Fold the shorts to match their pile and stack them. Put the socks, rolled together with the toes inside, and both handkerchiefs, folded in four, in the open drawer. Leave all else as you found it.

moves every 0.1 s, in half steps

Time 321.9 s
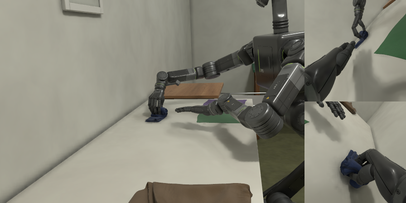C512 R502606659493598480469479407017t516530624i521562625m504563625r487560622l472560610e585556703 L542608600458587524565548440030t555396574i526356597m504347602r482355597l460377585e590577495

Rt500506499m500499500
R501498496t500506499
R501498496t499505499i500496499
R501498496t499505499
R501498496t499504499i500497499
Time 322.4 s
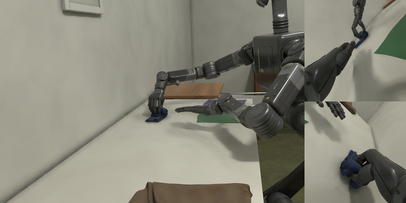C512 R502606658493598480469479407019t516528625i521562626m504563625r488559622l472559610e585556702 L542608600458587524565548440030t555396574i526356597m504347602r482355597l460377585e590577495

R501498496
R501498496t499503499
R501498496
R501498496i500498500m500500501
R501498496
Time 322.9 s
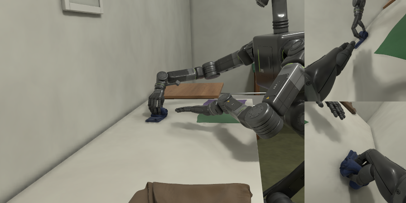C512 R502606658493598480469479407021t515526625i521562625m504563625r488558622l472559610e585557702 L542608600458587524565548440030t555396574i526356597m504347602r482355597l460377585e590577495

R501498496t500506499
Rt500505499m500500499
R501498496r500498500l500499500
hold
R500498496
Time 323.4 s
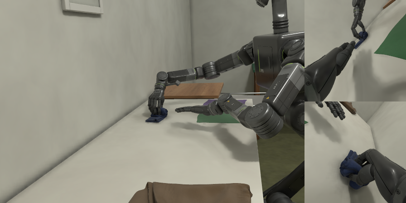C512 R502606657493598480470479407021t516527625i522562626m504563625r488558622l472558610e585557702 L542608600458587524565548440030t555396574i526356597m504347602r482355597l460377585e590577495

R500498496r500498499
hold
hold
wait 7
R501494496504500500500
R499488494510500497500
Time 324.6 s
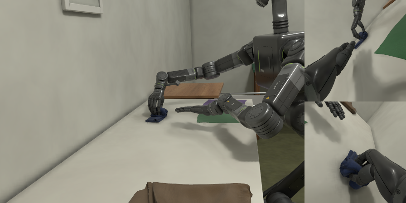C512 R502605657493598481469480407021t516527625i522562626m504563625r487558622l472558610e585556702 L542608600458587524565548440030t555396574i526356597m504347602r482355597l460377585e590577495

R499484492516500496500
R499484492516500496500
R499484492517500494500t499504499
R497484492519500494500
R497486490519500494500e479474491
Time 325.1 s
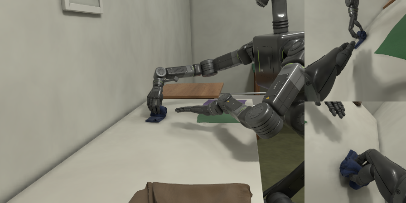C512 R501602656498600495469495405021t516527625i522562626m504563625r487557622l472558610e581552700 L542608600458587524565548440030t555396574i526356597m504347602r482355597l460377585e590577495

R497488490521500493500
R497488488521500493500
R496488486521500493500t500505499
R496490486523500493500
R496492486525498493500
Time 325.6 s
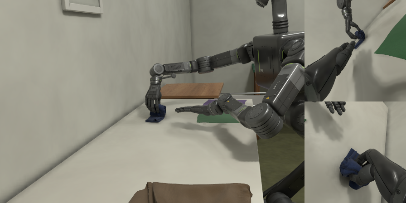C512 R500600654505599515469516406021t516527625i522562626m504563625r487557622l472558610e575547696 L542608600458587524565548440030t555396574i526356597m504347602r482355597l460377585e590577495

R496492486523498493500
R496492486523498493500
R496494484523498493500
R496496482525498493500
R496498484523500493500
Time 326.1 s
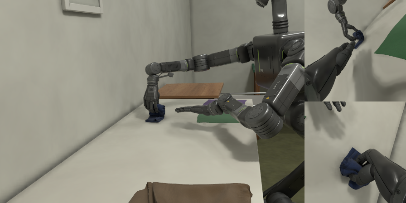C512 R499599651511593536472537411020t516527624i522562626m504563625r487557622l472558610e567543687 L542608600458587524565548440030t555396574i526356597m504347602r482355597l460377585e590577495

R498498484523500493500
R498500484521500493500
R498504484521498493500
R496504484521498493500
R496506486520498496500
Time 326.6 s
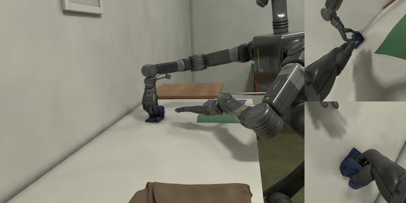C512 R498600648516583553476556421020t516527624i521562626m504563625r487557622l472558610e561541677 L542608600458587524565548440030t555396574i526356597m504346602r482355597l460377585e590577495

R498506486518500496500
R499508488518500496500t499504500
R499506488516500496500
R499506490514498496500
R499502492
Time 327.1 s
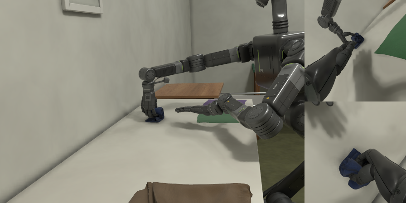C512 R497602646519574565479568430020t516527625i521562626m504563625r487557622l472558610e558541667 L542608599458587524565548440030t555396574i526356597m504347602r482355597l460377585e590577495

hold
hold
hold
Rr500498500
hold
R502498502
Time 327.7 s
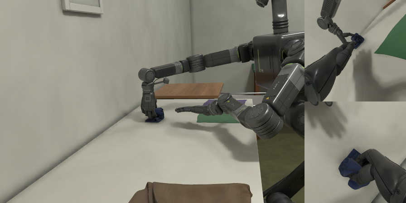C512 R497602645519573566479568430020t516527625i521562626m504563625r487557622l472558610e558541666 L542608599458587524565548440030t555396574i526356597m504347602r482355597l460377585e590577495

hold
hold
hold
R502494500486502504500t499501499i500501500m500502501r500502500l500503501
R502492498473502507500t499490500i500513501m500513502r500511501l498516502
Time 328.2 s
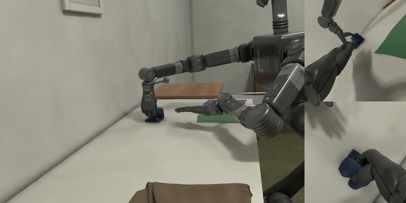C512 R497602645518577561478564426022t516526625i522563626m504564625r487558622l472560610e558541667 L542608599458587524565548440030t555396574i526356597m504347602r482355597l460377585e590577495

R501492496467502508500t499479500i500524501m500523502r500530500l499529500
R501496492465502508500t500477500i499524500m500525500r500533499l500526499
R499498490465500510500t500482499i499519499m500518499l500519497e519510542
R499498490467500512500t500491499i500510498l502510497
R499498490469502510500t500497499i500505499
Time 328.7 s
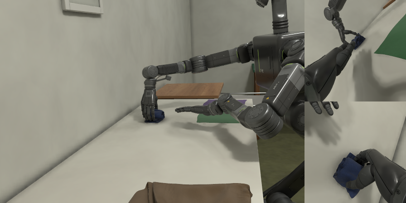C512 R496602642511593534473536411075t515501625i521591626m504592626r487592622l472592608e563544679 L542608599458587524565548440030t555396574i526356597m504347602r482355597l460377585e590577495

R499500488473502507500
R496500486479500507500
R496500486483500506500
R498500484487502506500
R498500484488502503500
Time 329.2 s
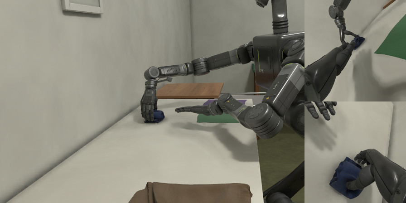C512 R494603639506598518470519406076t515501624i521593625m504593626r487593622l473593608e566548683 L542608600458587524565548440030t555396574i526356597m504347602r482355597l460377585e590577495

R496498484488500503500
R496500482488500503500
R496500482492500503500
R498498482494500503500
R496498480
